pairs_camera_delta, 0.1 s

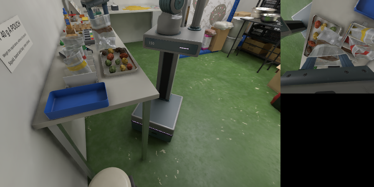R -186 -342 610, 7 64 77, -69 59 -43, 63. Base. Camera 1236, 0 -75 -66

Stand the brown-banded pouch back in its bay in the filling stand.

position x=-8 y=+0 z=+12 rotation rx=+0.4 ry=-0.2 rz=-2.1 grip=+1 | base forward=+0 left=+0 turn_left=+0.0
